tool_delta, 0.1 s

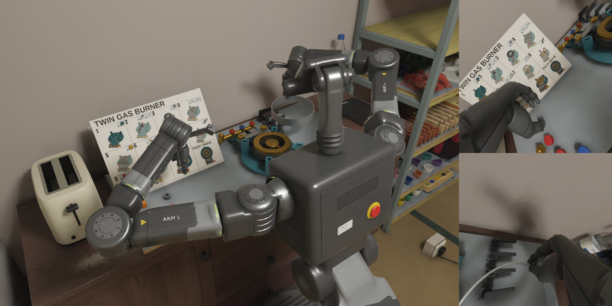R 216 688 1362, 0 100 -5, -4 5 100, 0, tips 15 40 124, 24 50 125, 6 51 125, -10 42 56, -22 42 51. L -185 680 881, 0 100 0, 29 0 -96, 34, tips 15 -23 124, 23 -71 126, 6 -71 126, -10 -40 66, -22 -39 60. Base. Camera 847, -3 59 81, 100 5 0

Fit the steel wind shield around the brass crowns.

R534454499504500494501t509548466i492475484m497476484r500500500l501499501 L500500500500500500500t500501500r500500500l500500500 B500500500
